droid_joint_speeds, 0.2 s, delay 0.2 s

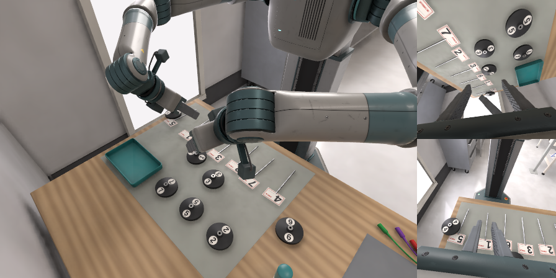R joints 91 12 -101 62 -54 107 -129, 579 -68 74, -64 -1 -77, -1 100 0, 26. L joints 84 35 -83 81 -60 75 -66, 653 83 104, -19 -62 -76, 96 -29 -1, 82. Torso joints 663. Camera 937 406 524, -48 -54 -69, -72 70 -4

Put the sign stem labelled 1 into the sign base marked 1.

[-0.10, -0.06, -0.02, -0.15, -0.02, 0.04, -0.08, 0.80, -0.21, 0.08, -0.09, 0.22, -0.11, -0.61, 0.25, 0.36, 0.000]
